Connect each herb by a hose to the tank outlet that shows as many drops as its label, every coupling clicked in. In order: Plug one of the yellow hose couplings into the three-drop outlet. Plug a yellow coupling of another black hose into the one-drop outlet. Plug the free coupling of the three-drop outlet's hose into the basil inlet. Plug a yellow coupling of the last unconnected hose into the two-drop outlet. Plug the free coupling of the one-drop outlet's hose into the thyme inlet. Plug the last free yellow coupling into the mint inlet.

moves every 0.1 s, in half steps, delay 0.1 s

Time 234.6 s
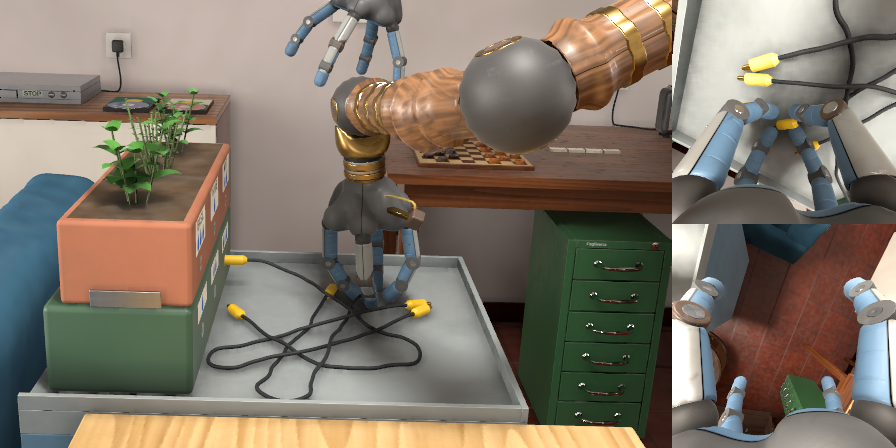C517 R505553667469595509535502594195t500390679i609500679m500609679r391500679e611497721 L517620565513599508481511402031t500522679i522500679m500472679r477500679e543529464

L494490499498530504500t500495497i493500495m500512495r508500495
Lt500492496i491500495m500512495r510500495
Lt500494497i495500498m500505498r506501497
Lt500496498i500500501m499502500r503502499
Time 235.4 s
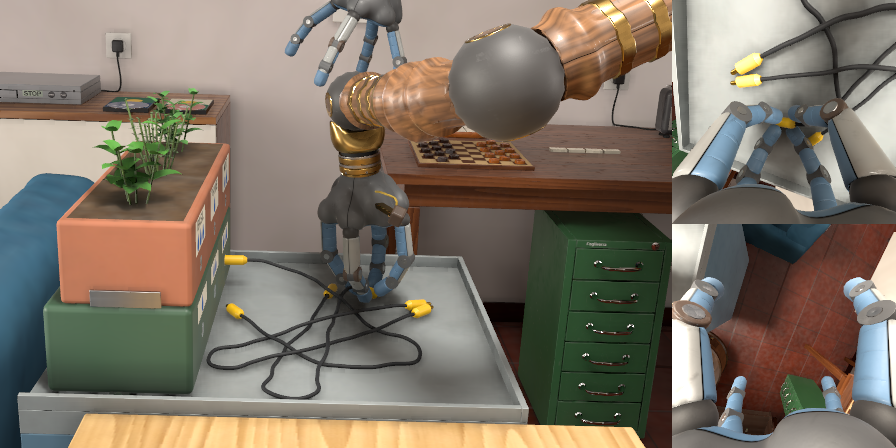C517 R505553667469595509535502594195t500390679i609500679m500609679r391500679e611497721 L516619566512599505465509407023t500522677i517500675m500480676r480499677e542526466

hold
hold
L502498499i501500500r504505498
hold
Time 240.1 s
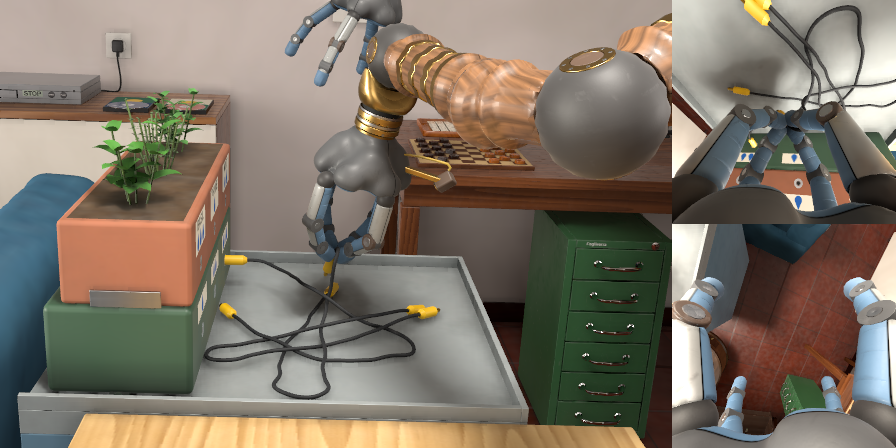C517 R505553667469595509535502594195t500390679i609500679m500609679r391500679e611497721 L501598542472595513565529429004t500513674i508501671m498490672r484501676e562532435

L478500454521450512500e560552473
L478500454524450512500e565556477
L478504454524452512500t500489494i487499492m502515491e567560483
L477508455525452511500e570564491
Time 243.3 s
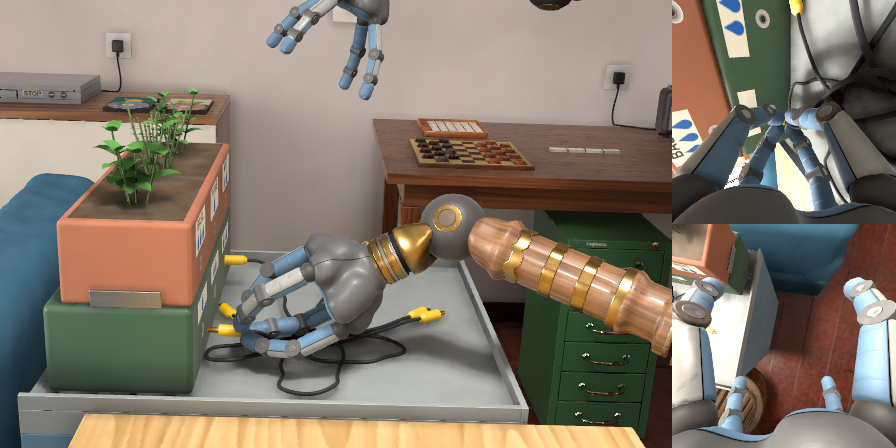C517 R494548650453587486546537581195t500390679i609500679m500609679r391500679e610511718 L476612510413549501536562569009t500515676i512500676m500487676r485500677e629590461

L498498497e487494489
L493498498e480490483
L492498496e480490483
L492498496e481492484
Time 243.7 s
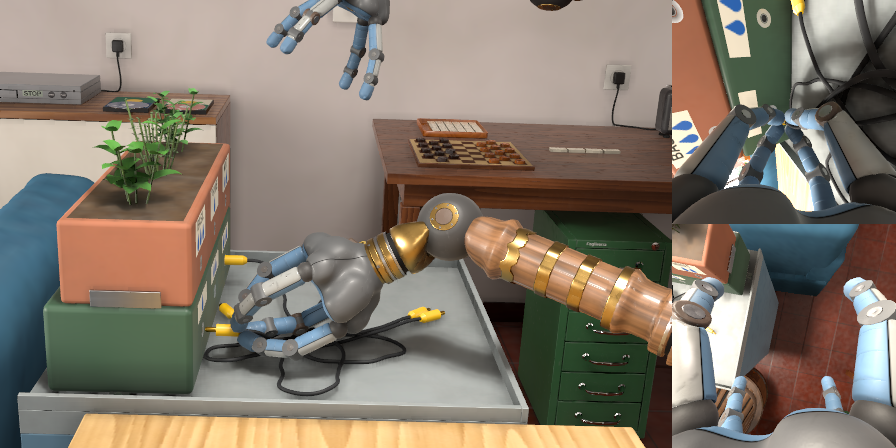C517 R494548650453587486546537581195t500390679i609500679m500609679r391500679e610511718 L475612510413549501536562569009t500515677i512500676m500487676r485500677e626588457

L493498498e484496492
L494498499
hold
L499500498501500502500
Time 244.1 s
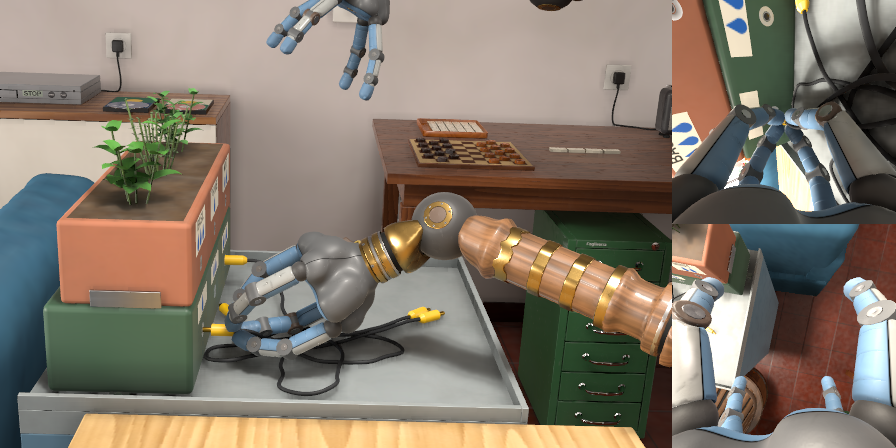C517 R494548650453587486546537581195t500390679i609500679m500609679r391500679e610511718 L473612510413549501537562569009t500515676i512500676m500487676r485500677e624588456

hold
hold
L496500498501498504500
L493500498502498509500
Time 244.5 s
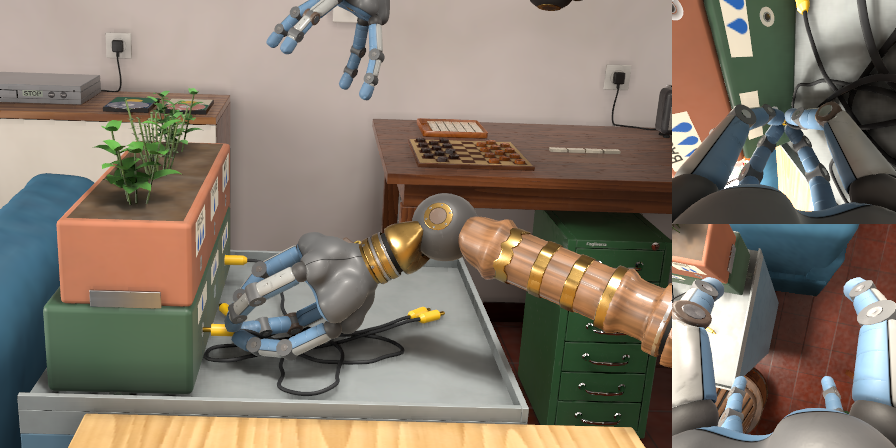C517 R494548650453587486546537581195t500390679i609500679m500609679r391500679e610511718 L473612510412548501535562570009t500515676i512501676m500487676r485500676e625588457

L492500496500498510500
L489500495500496510500t500498499i498499499m500502499r505500498
L488500497501496512500t500496499i497499498m500503498r506500497e503508520
L488500497501496512500i496499498m500504498r508500497e500504510
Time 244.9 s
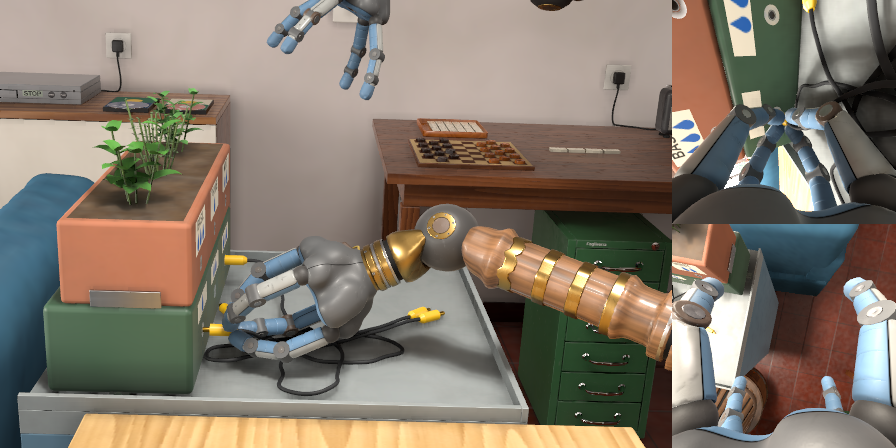C517 R494548650453587486546537581195t500390679i609500679m500609679r391500679e610511718 L472612510409542500529564571009t500516677i512501676m500488675r485500676e627590460

L492500496500498507500t500495498i495499497m500504497r509500496
Lt500494497i494500496m500505497r510500495
L492498496500500503500t500493497i493500496m500506497r511500495
Lt500493496i492500495m500507496r512500494
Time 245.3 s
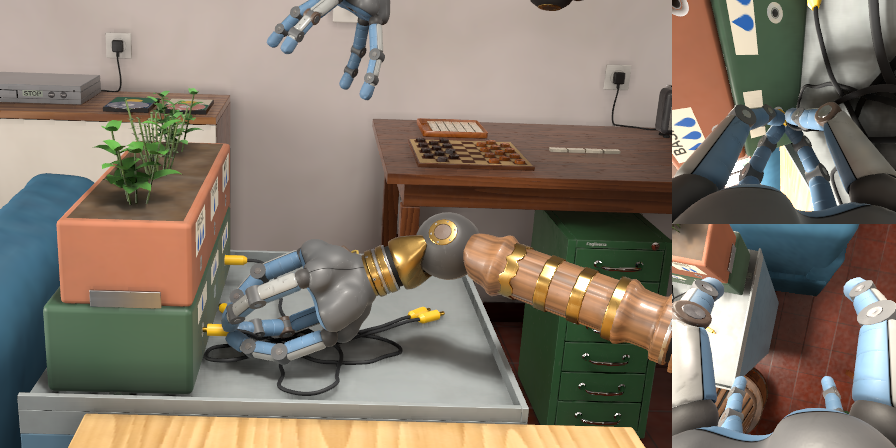C517 R494548650453587486545537581195t500390679i609500679m500609679r391500679e610511718 L472612510408540499527565571007t500515677i511501675m500489674r485500676e627590460

Lt500492496i491499495m500508496r513500493
L488500497500500503500t500491495i490500494m500509495r514500492
L485500496501500504500i489500494r515500492
L481500494t500493496i493500496m500506496r513500494
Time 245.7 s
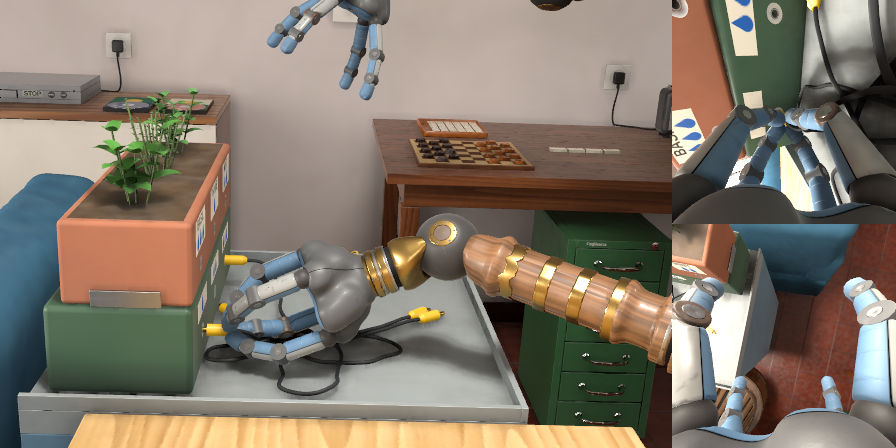C517 R494548650453587486545537581195t500390679i609500679m500609679r391500679e609511718 L471612510408539499527565571006t500515677i510500674m500490674r485500676e627590460

L476500495499500506500t500497498i499500499m500500499r507500497
L474500495500500507500t500498500i501499501m500498502r504500499
L472500493500500507500t500497499i500499500m501499501r505499498
Lt500495498i499499499m501500500r507499497
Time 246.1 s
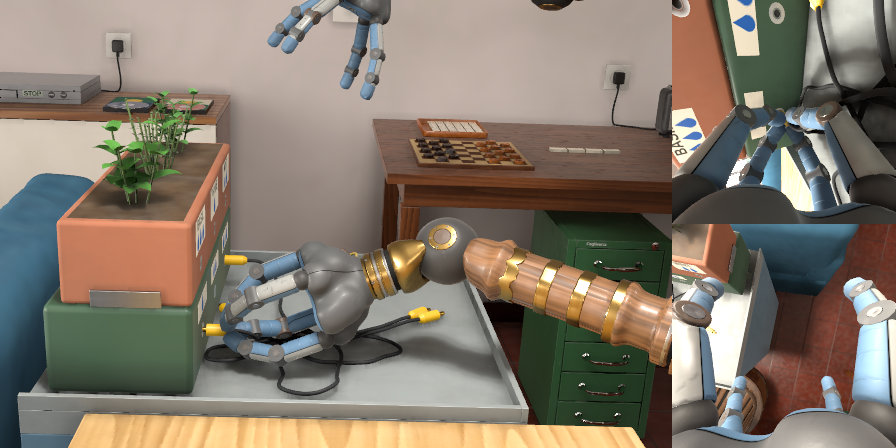C517 R494548650453587486545537581195t500390679i609500679m500609679r391500679e609511718 L470612510407537499526565571011t500518678i511500675m500488675r482499678e627590462

Li497500498m500503498r511501495
Lt500492496i495500498m500504498r512502495
Lt500492496i494500498m500505498r513502494
Lt500491495i494500497m500505497
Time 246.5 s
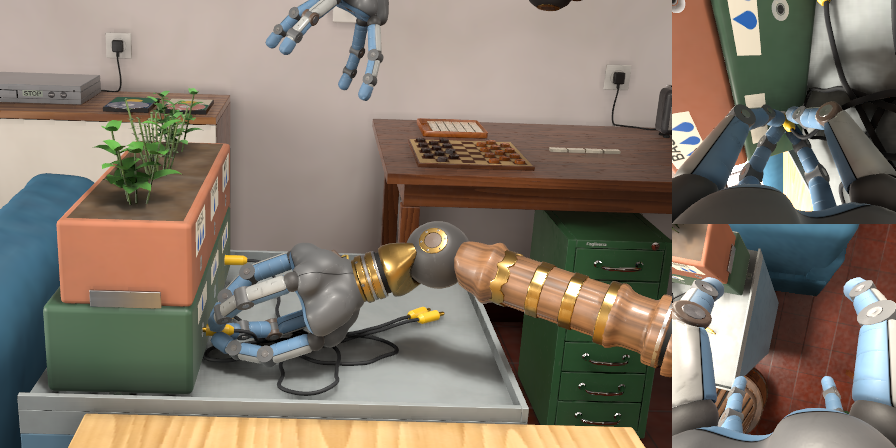C517 R494548650453587486546537581195t500390679i609500679m500609679r391500679e609511718 L468612510407536500525566571010t500518678i511500675m500488675r483498678e626590463

L500500497t500494497i498500499m500501499r508502495
L503500498t500500499i506500502m500494502r500502499
Lt500505501i511500504m500489504r495502501
L506498498i512500504m500489504r494502501
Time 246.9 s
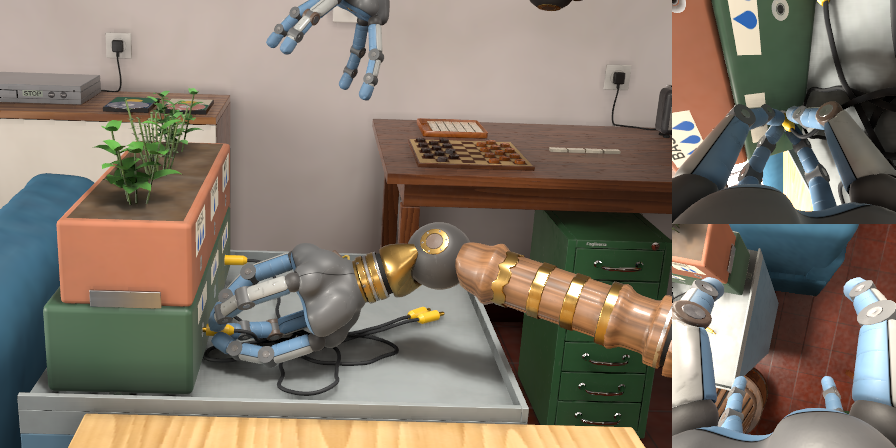C517 R493548650453587486546537581195t500390679i609500679m500609679r391500679e610511718 L468612510407536499525566571016t500520679i516500676m500484676r482499678e627590463

L514500499t500504501m500493503r494502501e505498494
L524502499500500503500t500503500i503500501r497500500e509494486
L530502500t500503500r499500500e512494479
L529504499t500498500i497500500m500503500r503500500e509494478
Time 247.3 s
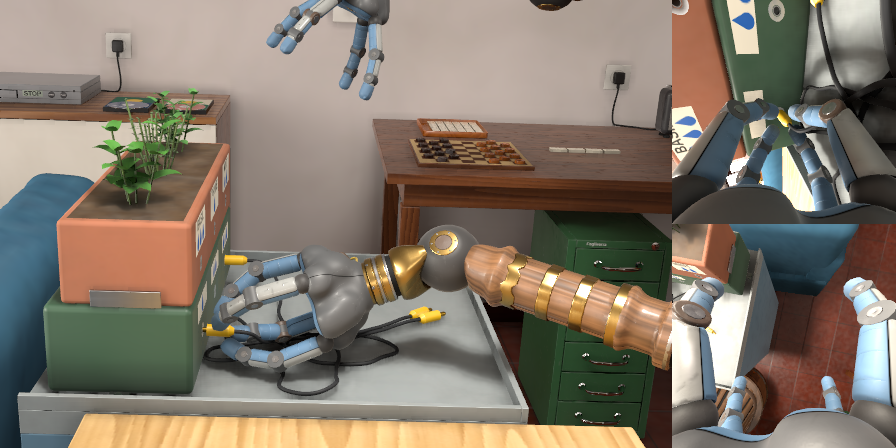C517 R494548650453587486546537581195t500390679i609500679m500609679r391500679e610511718 L472612510406535499524566571027t500523679i523500679m500477679r477500679e629589459

L519504499t500496500i495500500m500506500r505500500e500492480
L509500498i495500500r505500500e493490483
L506500501501500502500t500496501i494500500m500506500r505500500e488490484
L504498499t500496501i494500500m500506500r505500500e487490482
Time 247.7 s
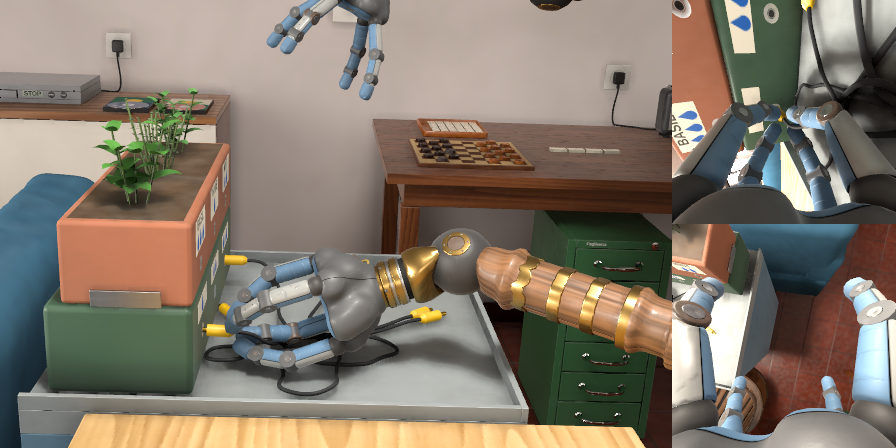C517 R494548650453587486546537581195t500390679i609500679m500609679r391500679e610511718 L475613510406534499523566571016t500518679i518500679m500482679r481500679e629587455

L506498498t500496501i494500500m500506500r505500500e487490482
Lt500495499i495500499m500504499r506500499e485490483
L503498498t500492496i488500494m500512494r511500494e484490482
Lt500497500i497500500m500503500r502500500e484492485
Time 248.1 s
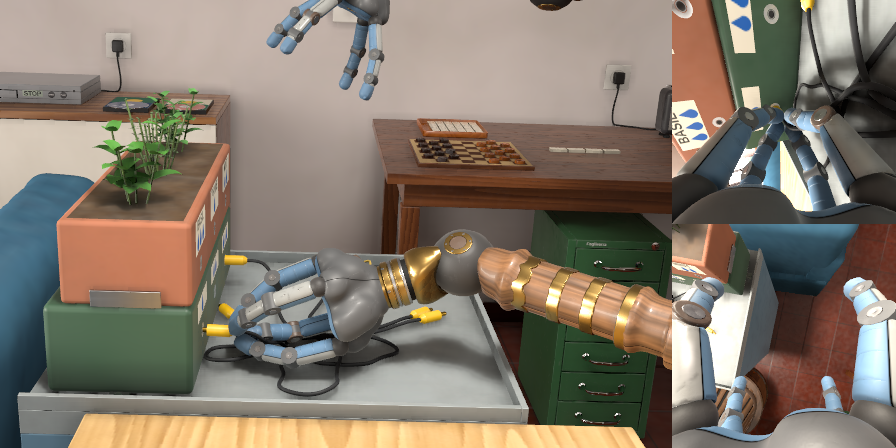C517 R494548650453587486546537581195t500390679i609500679m500609679r391500679e610511718 L475613510406534499523566572005t500512679i512500679m500488679r487500679e627585451

L494498499t500496500i495500500m500505500r504500500
L486498498t500496501m500499501r499500501
L478500497t500494499i500500499m501499499
L473500497t500492496i490500495m501509496r510499495
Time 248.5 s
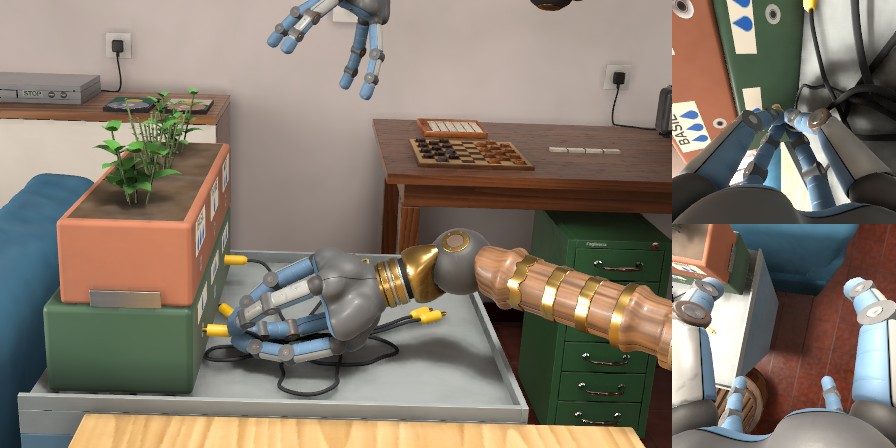C517 R494547650453587486545537581195t500390679i609500679m500609679r391500679e610511718 L474613510406534499523566572003t500512681i510500679m498490679r485501680e625585450

L476502495m502510496r512499494
hold
hold
L478506494
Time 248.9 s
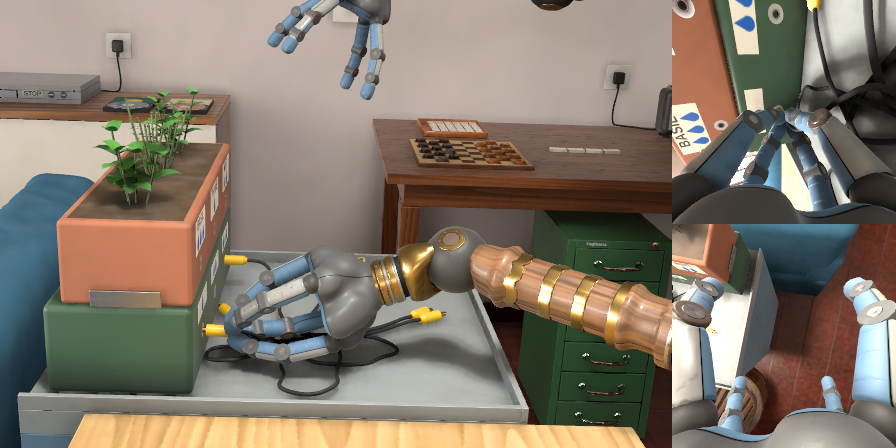C517 R494548650453587486545537581195t500390679i609500679m500609679r391500679e609511718 L473612510406534499523566572003t500514681i509501679m497492679r485502680e624585451

L474506495
L470506492
L467508492
hold
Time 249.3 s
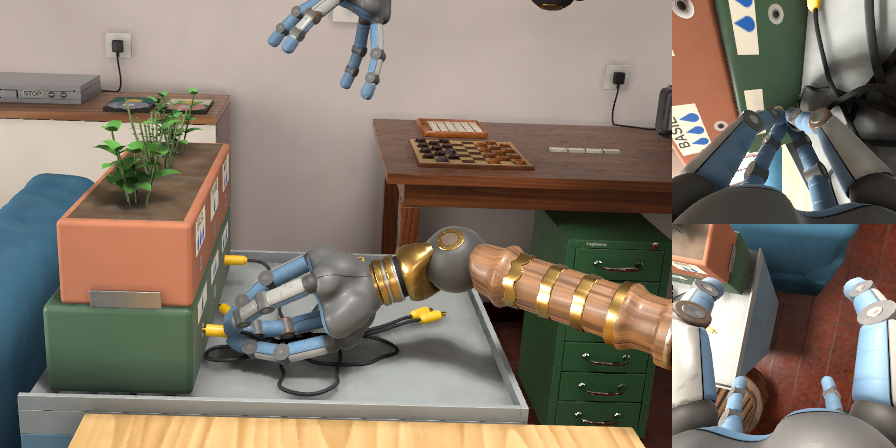C517 R494547650453587486545538581195t500390679i609500679m500609679r391500679e609511718 L473612510406534499523566571003t500514681i509502679m497492678r485503680e624585451

hold
L467508489
L467506489
L467506489
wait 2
L466506488
hold
L465506486
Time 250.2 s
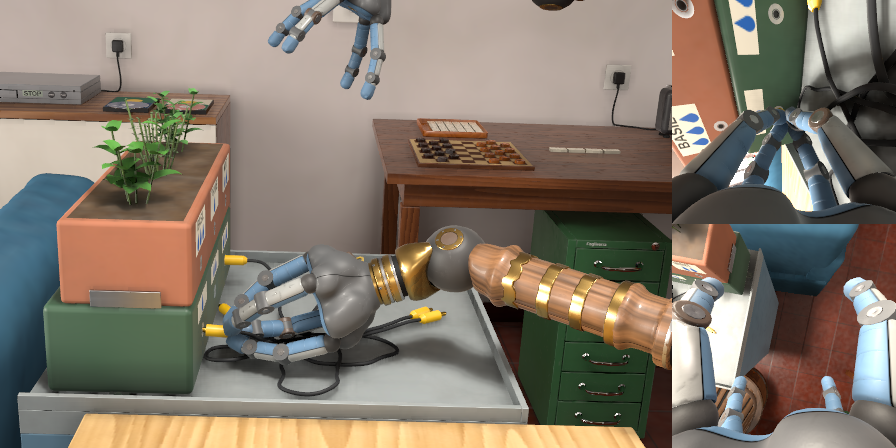C517 R494547650453587486545538581195t500390679i609500679m500609679r391500679e609511718 L473612510406535500524566572003t500515682i509502679m497493678r485504680e623585451

hold
hold
L463504487
L462504486
hold
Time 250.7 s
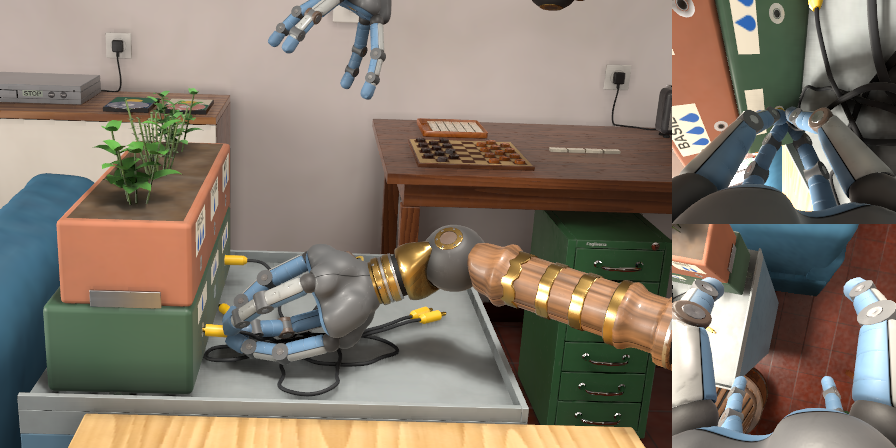C517 R494547651453587486545538581195t500390679i609500679m500609679r391500679e609511718 L471612510406535500524566572003t500515682i509502679m497493678r485503680e623584450

hold
hold
L476508488498498501500t500489494
L482508489t500493495i497498497m503502498r508497496
L492508489t500501497i506498499m503493500r499497498
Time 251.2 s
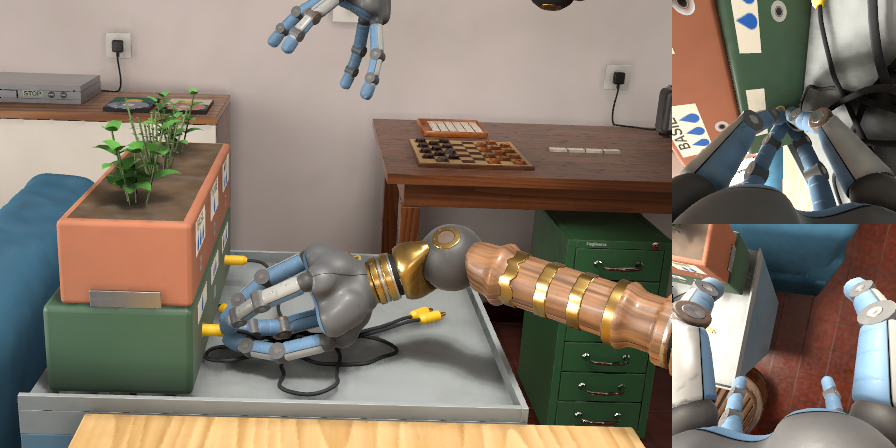C517 R494548651453587486546537581195t500390679i609500679m500609679r391500679e609511718 L472612509406535500524566571003t500515681i509502679m497493678r485503680e623585450

L505508489t500506498i512498500m503486501r494497499e505498496
L516504491t500507498i512499500m502485501r492497499
L524500495t500507499i511499501m501488502
L529498499t500506500i506499501m501495501e511494487
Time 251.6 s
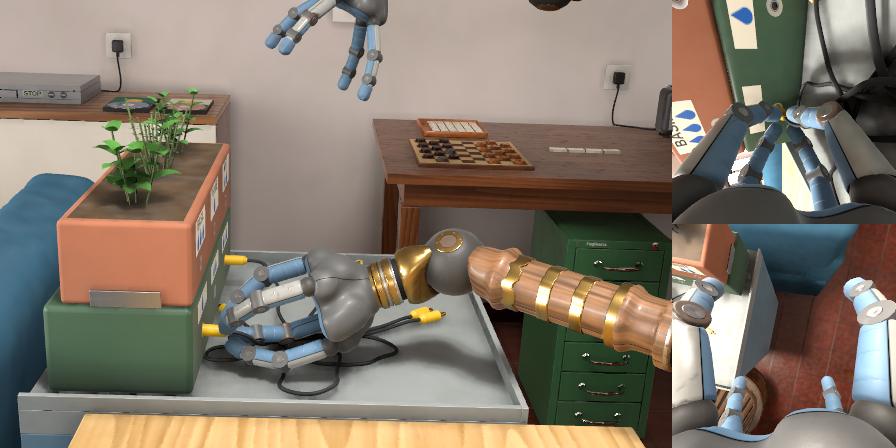C517 R493548650454587486546537581195t500390679i609500679m500609679r391500679e609511718 L473613508406534499523566571022t500520678i521500678m500479678r479500678e625584449

L530494500i501500500r499500500e503488478
L533486501i499500500m500501500e497480465
L533478501499502498500e497480465
L529468509498504494500e489478468
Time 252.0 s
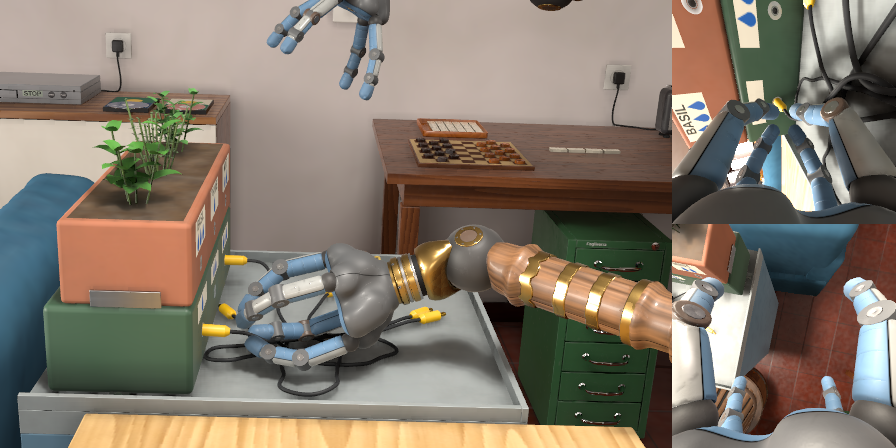C517 R494548650453587486546537581195t500390679i609500679m500609679r391500679e610511718 L480610509406534499524566571028t500525679i522500679m500478679r478500679e626580442

L523464521497508485500t500499499
L504470539494514475500t500498500
L484482556494522468500t500498500
L471490569494528462500e384462498
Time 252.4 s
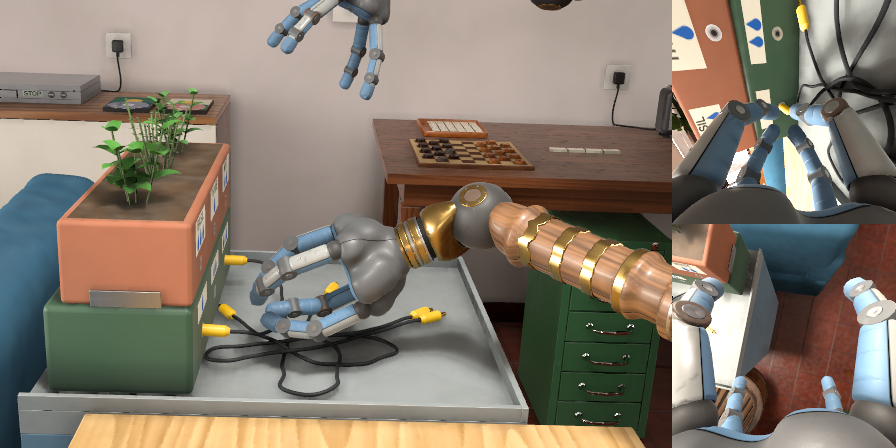C517 R494548650453587486546537581195t500390679i609500679m500609679r391500679e610511718 L481604517413550507542563565026t500523679i522500679m500478679r478500679e613573436

L466494572493530460500t500499500e389474524
L471496569494530462500e399476532
L475498558496526468500e403460519
L482498540499518478500e423458507
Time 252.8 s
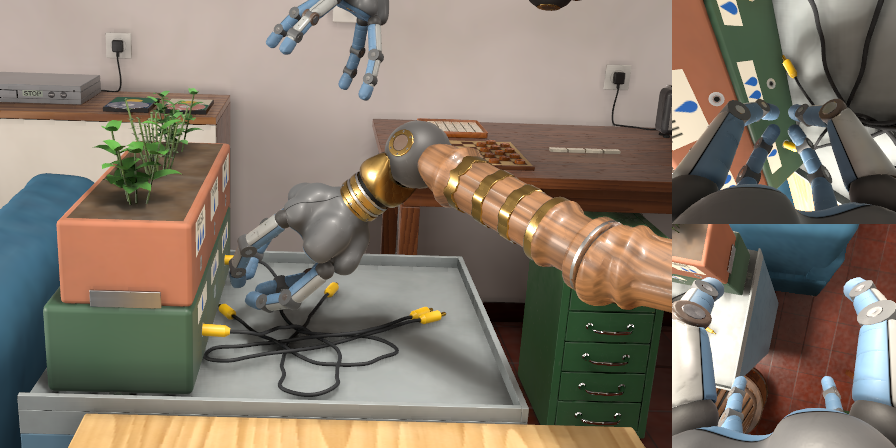C517 R493548650453587486546537581195t500390679i609500679m500609679r391500679e610511718 L475605532433572520570551551025t500522679i522500679m500478679r478500679e591566440

L489498523501512487500
L496500508
hold
hold
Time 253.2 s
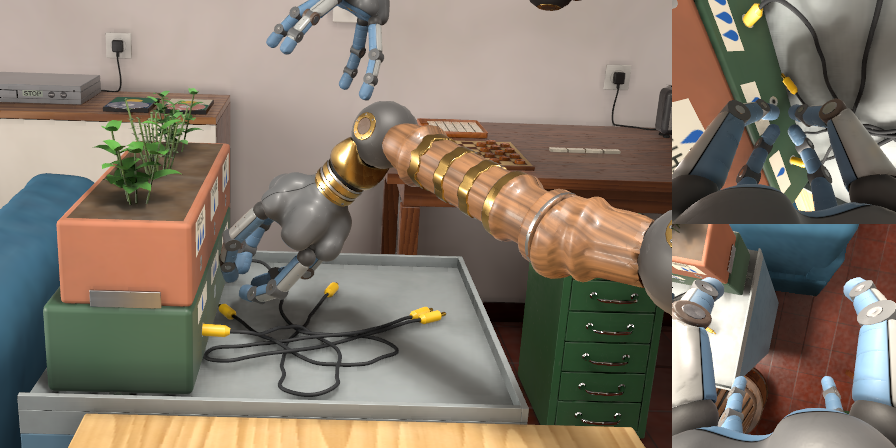C517 R494548650453587486546537581195t500390679i609500679m500609679r391500679e610511718 L473605535439576524575546547025t500522679i522500679m500478679r478500679e585562440

hold
L500512500
L497526500
L494540499
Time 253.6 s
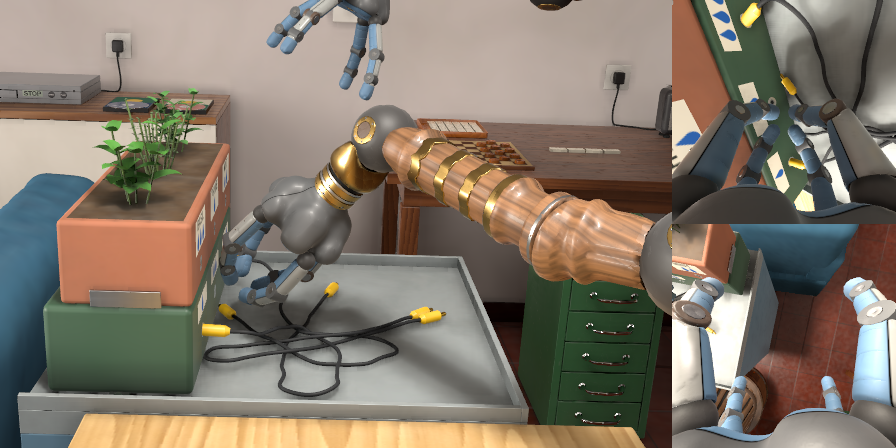C517 R494548650453587486546537581195t500390679i609500679m500609679r391500679e610511718 L473608536439576524575546547025t500522679i522500679m500478679r478500679e585564441

L493548498e503510510
L496544498
L499532498t500498500i498500500m500502500r502500500
L502520499t500496500i495500500m500505500r504500500
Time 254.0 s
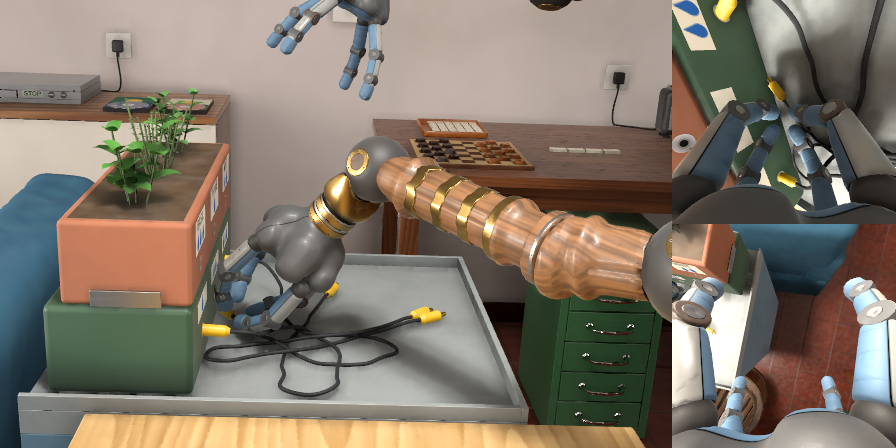C517 R494548650453587486546537581195t500390679i609500679m500609679r391500679e610511718 L471617535439575524575546547024t500522679i522500679m500479679r478500679e587566443

L503512498t500495500r504500500
L503506498t500495500i495500500m500505500r505501500
L503504498t500496500i495500500m500505500r505501500
L504504499t500496500i495500500m500505500r505501500
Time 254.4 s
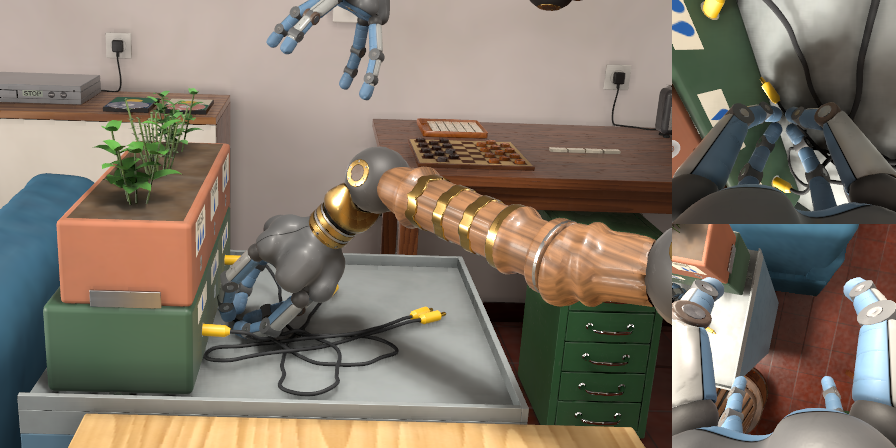C517 R494548650453587486546537581195t500390679i609500679m500609679r391500679e610511718 L471619535439575524575546547012t500516678i517500679m500484679r482499679e588567444

L504504499t500496501i495500500m500505500r506501500
L503504498t500496501i494500500m500506500r506502500
L502504499t500496500i494500500m500506500r507502499
L502504499t500494499i493500499m500507499r503502498
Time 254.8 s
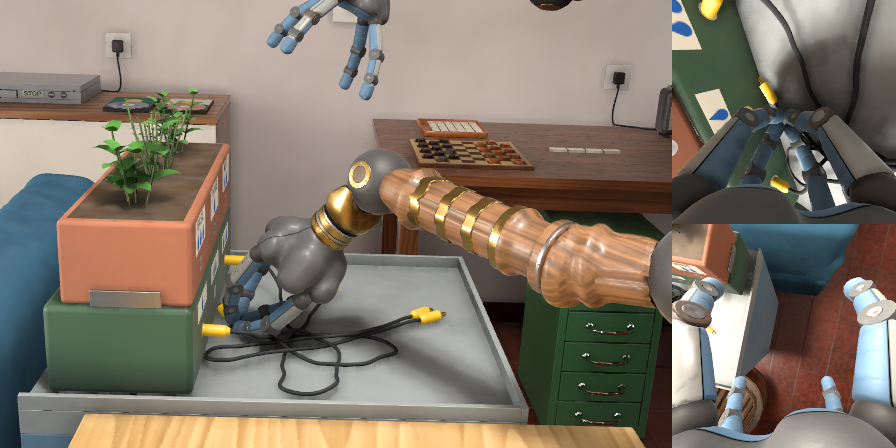C517 R494548650453587486545537581195t500390679i609500679m500609679r391500679e610511718 L472619535439575524575546547004t500512680i512500680m500488680r485498681e588567443

Lt500494499i491500500m500509500
Lt500493499i490500499m500510499
Lt500497499i489501498r505504498
Lt500492495i483501491m500518492r514504494
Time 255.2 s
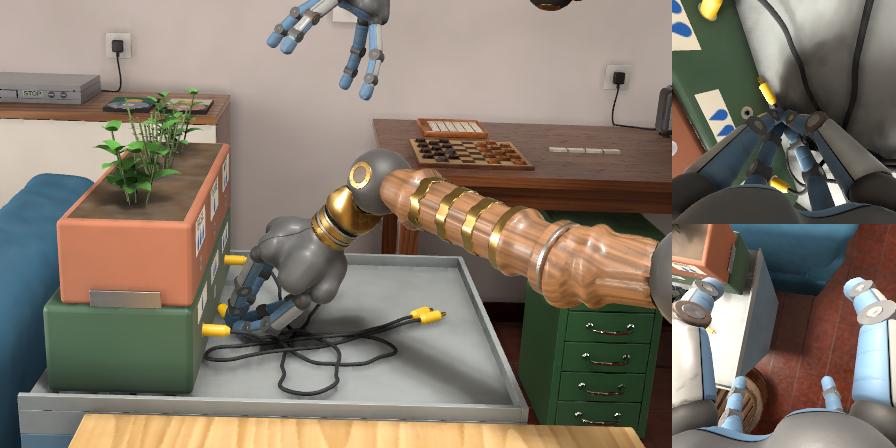C517 R494548650453587486546537581195t500390679i609500679m500609679r391500679e610511718 L472619535439575524575546547000t500509681i511499684m499489684r485496680e588567443

L500502500498500494500t500486491i474501485m501527486r522504488
L500500500496500488500t500482489i469500481m501531482r527503484
L498498501493500483500i470500482
L500496503493500480500e446466507
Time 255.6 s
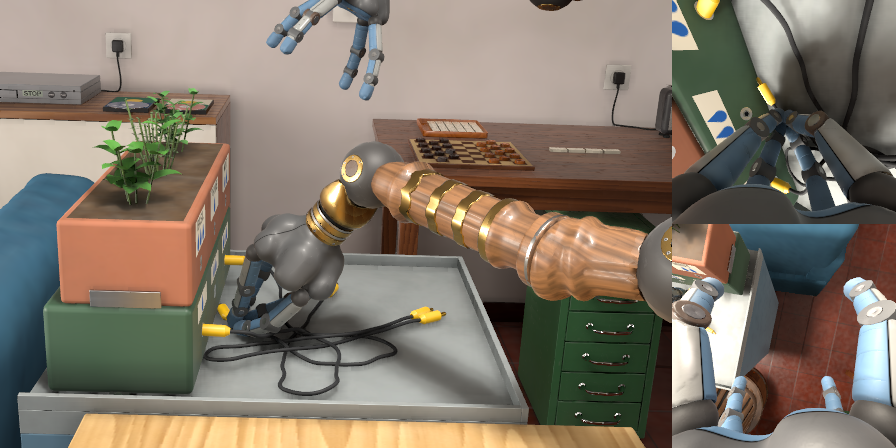C517 R494548650453587486546537581195t500390679i609500679m500609679r391500679e610511718 L472619535445580522579542545000t500509680i510500683m499493683r487498680e583564444

L502498503494500482500r525502485
L506500505495496486500
L516500515497486492500t500484491i472500484m501526485r523502487
L528500524498478497500t500483490i470500482m501529483r525502485
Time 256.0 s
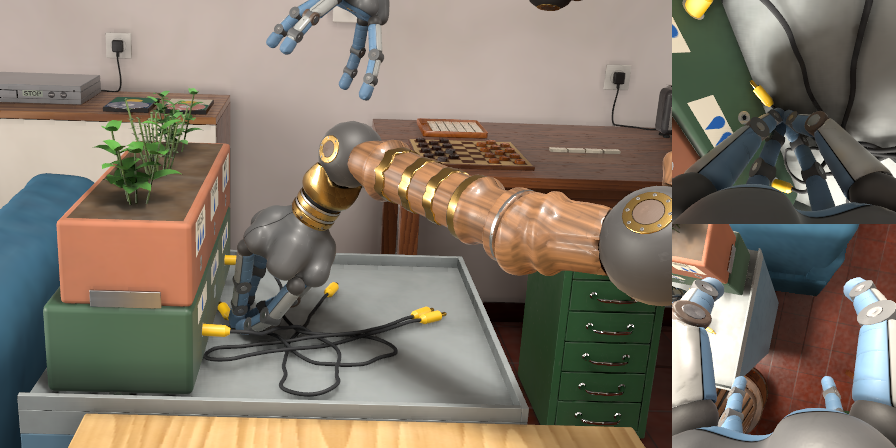C517 R494548650453587486546537581195t500390679i609500679m500609679r391500679e610511718 L473619536452586516580536548000t500509680i510500683m499493683r487498680e576561447

L537502530500476500500
L540502528500476500500e508526534
L544502522500476500500e509524528
L543502515500480500500
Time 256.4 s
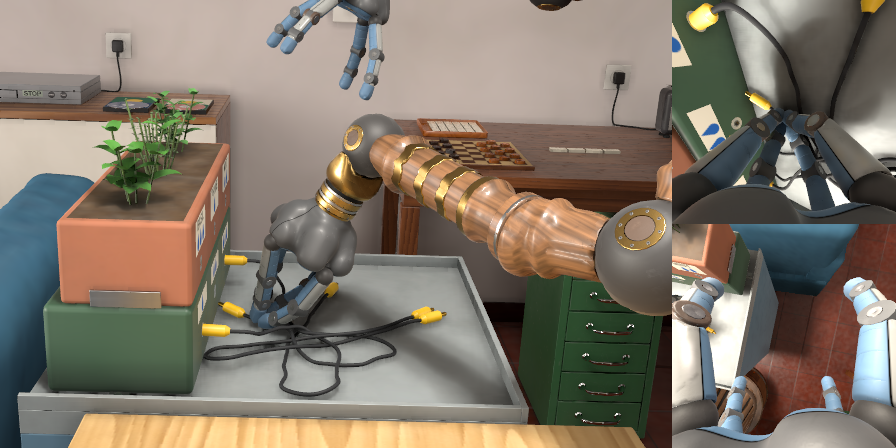C517 R494548650453587486546537581195t500390679i609500679m500609679r391500679e610511718 L481619542450586508571536561000t500509680i510500684m499493683r487498680e579566453

L538502512500484500500
L529502509500488500500
L516502505
hold
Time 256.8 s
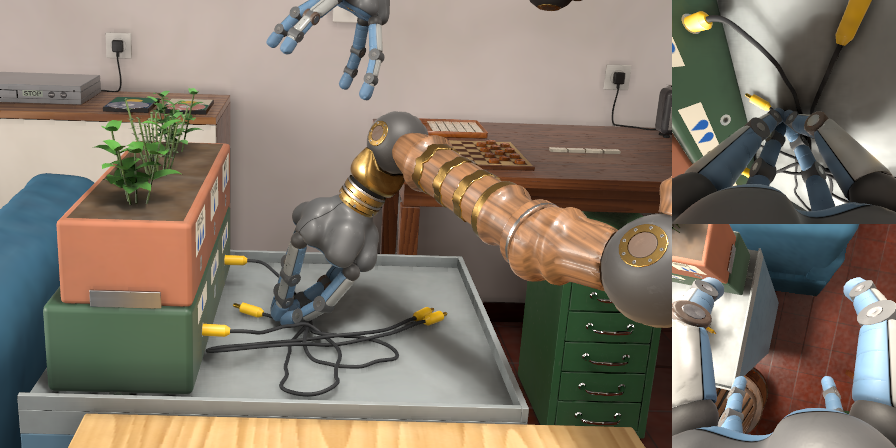C517 R494548650453587486546537581195t500390679i609500679m500609679r391500679e610511718 L486619543449586503565536567000t500509680i510500684m499493683r487498680e581570456

hold
hold
L502498499
hold
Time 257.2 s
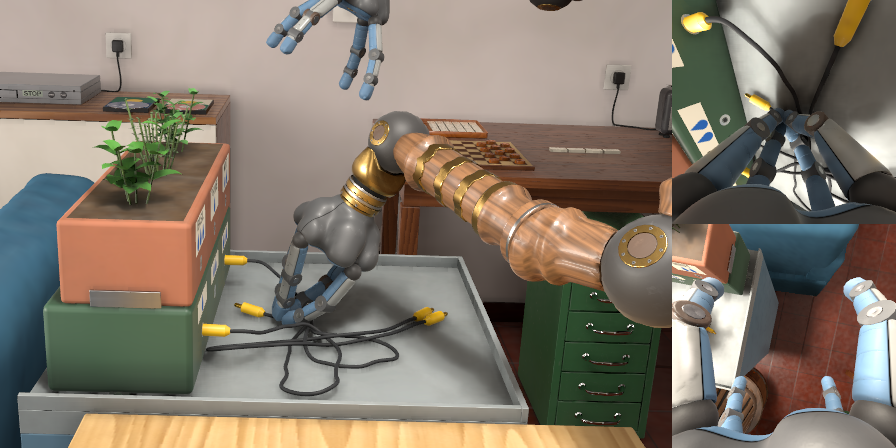C517 R494548650453587486546537581195t500390679i609500679m500609679r391500679e610511718 L486619543450586503566536567000t500509680i510500684m499493683r487498680e581570456

hold
hold
Lm501528483
L503500498t500489492i477500486m501521488r519502488
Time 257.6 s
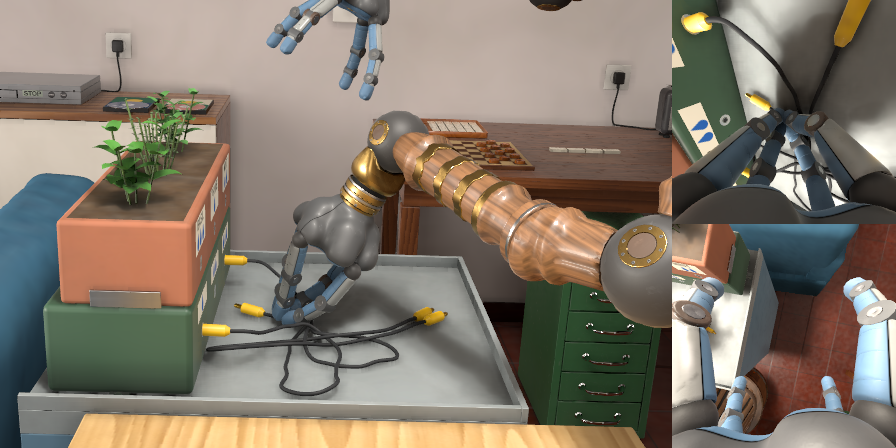C517 R494548650453587486546537581195t500390679i609500679m500609679r391500679e610511718 L486619543450586503566536567000t500509680i510500684m499493683r487498680e581570456

L504500499t500503496i497500493m501497498r503502494
Lt500515499i516500498m501484496r489502498
Lt500519501i517499496m501476499r487501499
L502500499t500517501i514499498m500481498r486501501
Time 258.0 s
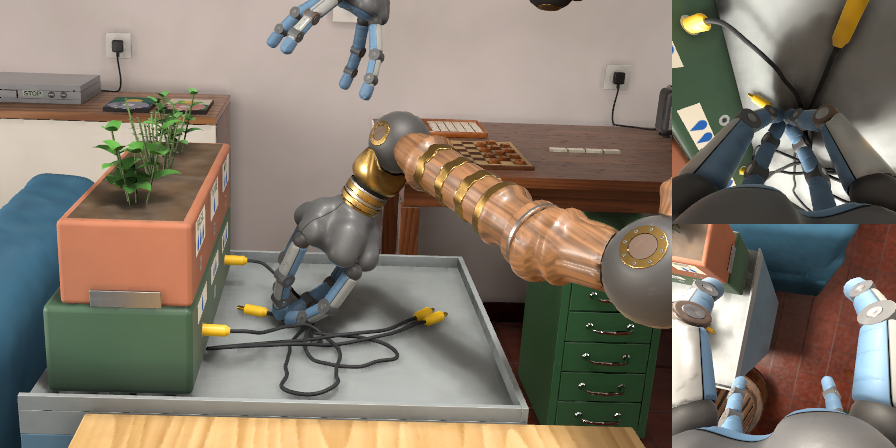C517 R494548650453587486546537581195t500390679i609500679m500609679r391500679e610511718 L487619544450586503565536567016t500518677i519501680m500483679r482499677e581570456

Lt500514501m500490499r487501502
Lt500512502m500498499r489501502
Lt500511503r491501502
L504502499t500503501i492500496m500508496r502501498
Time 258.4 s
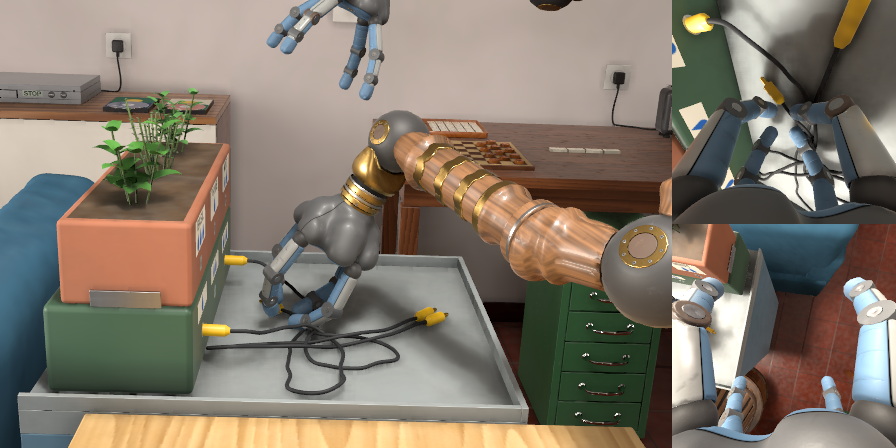C517 R494548650453587486546537581195t500390679i609500679m500609679r391500679e610511718 L487619544450586503565536567034t500526676i527500679m500473679r474499677e581570456

L504500499t500488495i474500486m500525486r522501489
L502490499t500475486i459500471m500541471r539501474
L496476498t500469479i458500464m500541465r543501466
L488470494501508502500t500480487i473498477m501528478r528499478
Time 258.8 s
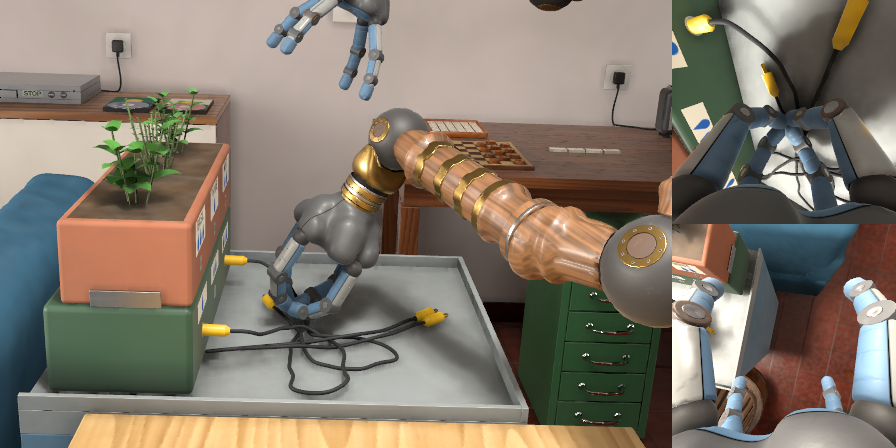C517 R494548650453587486546537581195t500390679i609500679m500609679r391500679e610511718 L486617544450586503566536567003t500514670i507502668m499492668r491503668e581570456

L480472490501518504500t500513509i519498511m501482511r482497511
L474478485503528508500e492470459
L470482482503536510500t500512507
L473486483502532509500i510499504
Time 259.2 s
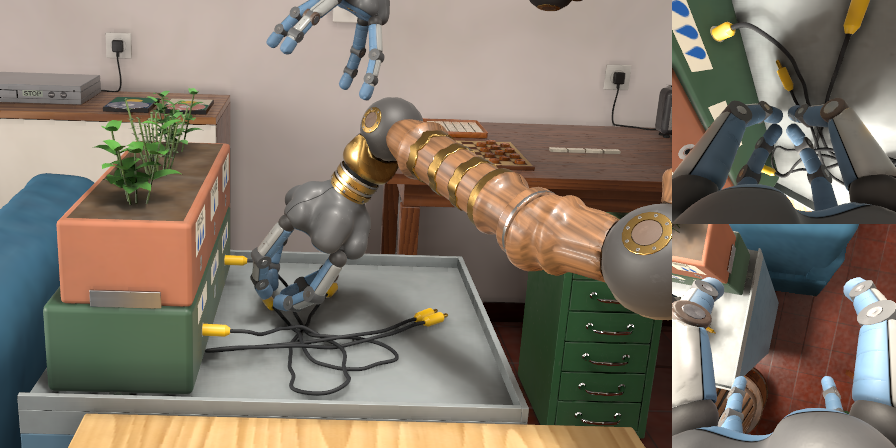C517 R494548650453587486546537581195t500390679i609500679m500609679r391500679e610511718 L481612542447584514575539553029t500525679i523501678m500477678r476500678e579564448

L481490487502524506500r497500501
L490492493502514503500
Lm500499500
hold
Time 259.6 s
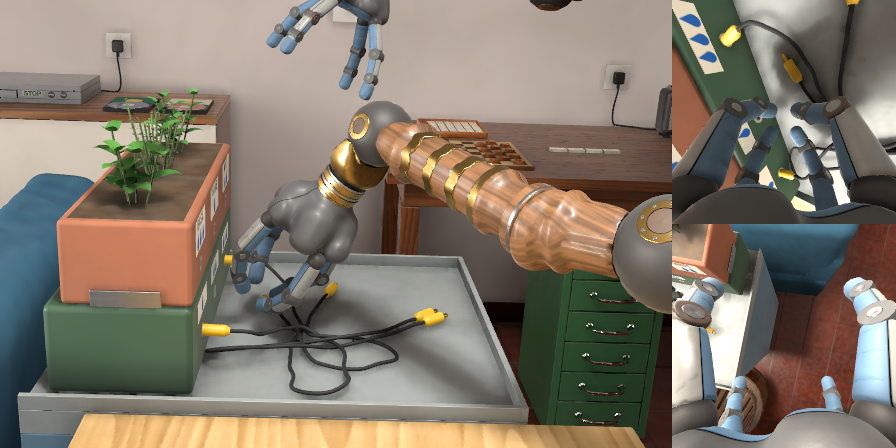C517 R494548650453587486546537581195t500390679i609500679m500609679r391500679e610511718 L478611540447582521580540544033t500526679i527500679m500474679r473500679e580561444

L500498497
hold
hold
L503500508500512500500
L503500518499528498500e476470488
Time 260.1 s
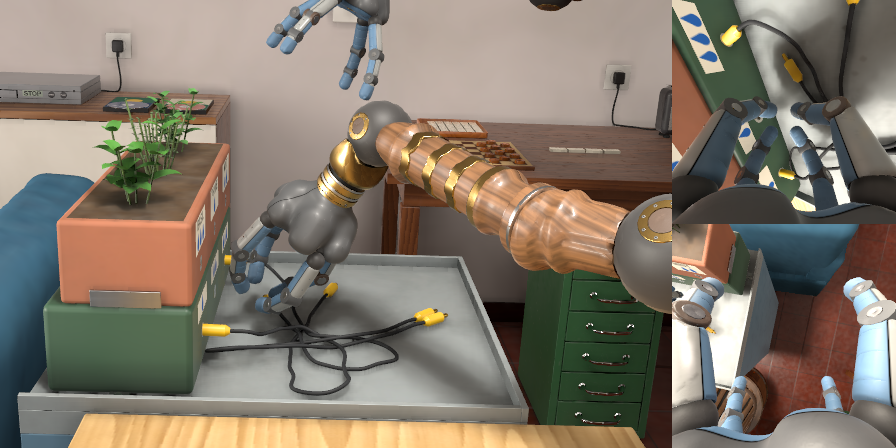C517 R494548650453587486546537581195t500390679i609500679m500609679r391500679e610511718 L478611540447582522581540544034t500526679i527500679m500473679r473500679e579561443

L502502526496542495500e461452484
L502504533498552494500e452444488
L503504538499558496500e452444493
L504502536502560499500e456450498
